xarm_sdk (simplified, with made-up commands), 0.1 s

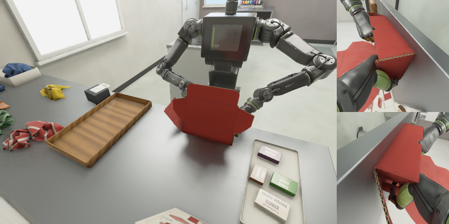R 561 -64 895, 87 -15 -47, 16 99 -2, 0, tips 16 36 107, 19 49 108, 6 46 62, -10 43 56, -22 41 51. L 558 151 893, 76 9 -64, -8 100 4, 21, tips 16 -32 123, 21 -70 125, 4 -67 125, -12 -63 122, -27 -65 109. Base. Camera 1168 132 1450, -71 -36 -60, -41 91 -6
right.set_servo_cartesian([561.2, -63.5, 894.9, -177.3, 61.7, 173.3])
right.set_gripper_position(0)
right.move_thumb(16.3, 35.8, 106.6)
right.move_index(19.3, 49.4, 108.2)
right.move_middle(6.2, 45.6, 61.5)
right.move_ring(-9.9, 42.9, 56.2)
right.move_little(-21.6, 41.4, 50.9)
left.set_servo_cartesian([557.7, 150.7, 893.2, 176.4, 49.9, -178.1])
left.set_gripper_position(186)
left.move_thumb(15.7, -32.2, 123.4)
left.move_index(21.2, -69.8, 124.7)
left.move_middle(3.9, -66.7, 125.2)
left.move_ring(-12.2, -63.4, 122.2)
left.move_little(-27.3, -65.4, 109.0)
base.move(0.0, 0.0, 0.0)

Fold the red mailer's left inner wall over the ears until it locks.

right.set_servo_cartesian([560.7, -65.5, 882.4, -176.2, 61.6, 173.8])
right.move_thumb(20.3, 55.8, 93.3)
right.move_index(24.4, 31.6, 92.8)
right.move_middle(6.5, 44.8, 63.0)
right.move_ring(-10.1, 42.4, 55.8)
right.move_little(-21.1, 41.2, 51.5)
left.set_servo_cartesian([558.6, 151.4, 892.8, 176.4, 49.9, -178.0])
left.set_gripper_position(0)
left.move_thumb(19.2, -63.5, 108.8)
left.move_index(20.2, -52.2, 119.8)
left.move_middle(3.9, -58.0, 121.7)
left.move_ring(-12.2, -64.8, 122.1)
left.move_little(-27.4, -66.8, 109.0)
